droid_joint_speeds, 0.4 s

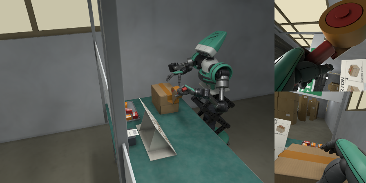R joints 77 26 -73 134 11 -94 102, 449 70 246, 45 45 -77, 89 -17 43, 96, tips 15 -12 123, 21 104 125, 4 106 125, -13 107 122, -27 102 103. L joints 21 32 34 109 86 -59 -88, 559 423 307, 94 7 -33, -25 80 -55, 0, tips 42 -49 122, 17 -33 84, 6 -30 75, -8 -26 74, -18 -27 80. Torso joints 222. Base. Camera 1067 1690 1021, -14 -88 -45, -98 18 -5

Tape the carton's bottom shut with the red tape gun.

[0.17, 0.65, 0.50, -0.17, 1.38, 0.50, -1.21, 0.00, 0.000, 0.000, 0.000, 0.000, 0.000, 0.000, 0.000, 0.000, 0.000, 0.000, 0.000, 0.000, -0.002, 0.008, -0.003, -0.14, 0.28, -0.04, -0.03, -0.45, -0.20, 1.04, 1.00, 0.000, 0.000, 0.000, 0.000, 0.000, 0.000, 0.000, 0.000, 0.000, 0.000, 0.000, 0.000, 0.000, 0.000, 0.000, -0.002, 0.000, 0.000, 0.000]
